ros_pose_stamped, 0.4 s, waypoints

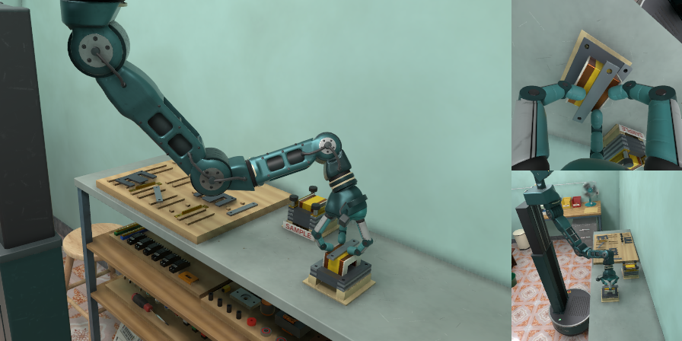R 498 -317 88, 0 0 -100, -13 99 0, 38, tips 0 -27 136, 24 14 137, -23 14 136. Base. Camera -315 -943 665, 61 71 -36, 77 -64 5
pose: {position: {x: 0.4983, y: -0.3165, z: 0.0876}, orientation: {x: -0.067, y: 0.998, z: 0.001, w: 0.001}}
gripper: {position: 0.0377}
thumb: {thumb_x: 0.0000, thumb_y: -0.0269, thumb_z: 0.1364}
index: {index_x: 0.0238, index_y: 0.0138, index_z: 0.1368}
middle: {middle_x: -0.0234, middle_y: 0.0135, middle_z: 0.1361}
base: {forward: 0.0000, left: 0.0000, turn_left: 0.000}

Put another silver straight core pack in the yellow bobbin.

pose: {position: {x: 0.4989, y: -0.3651, z: 0.1322}, orientation: {x: -0.067, y: 0.998, z: 0.000, w: 0.001}}
gripper: {position: 0.0372}
thumb: {thumb_x: 0.0000, thumb_y: -0.0269, thumb_z: 0.1368}
index: {index_x: 0.0235, index_y: 0.0135, index_z: 0.1363}
middle: {middle_x: -0.0231, middle_y: 0.0139, middle_z: 0.1362}
